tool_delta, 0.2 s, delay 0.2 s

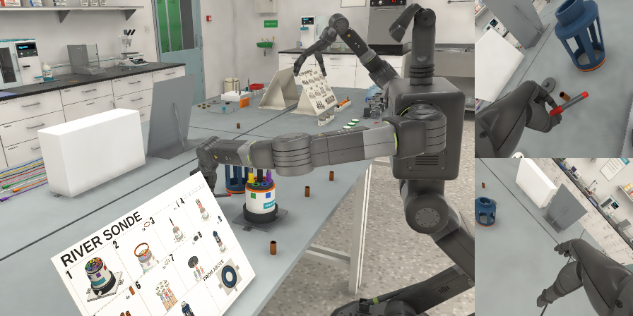R 299 240 1658, 0 100 0, -96 0 28, 96, tips 15 -12 123, 21 106 124, 4 106 125, -13 107 122, -28 104 102. L -116 571 1199, 0 100 0, 37 0 -93, 3, tips 15 -34 124, 15 -61 125, 6 -45 63, -10 -43 56, -22 -42 51. Base. Camera 626, -1 34 94, 100 3 0

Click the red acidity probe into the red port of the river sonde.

R500500500500500500500 L500502495500500500497t501491498i501508498m500500500r500500500l501500501 B500500500
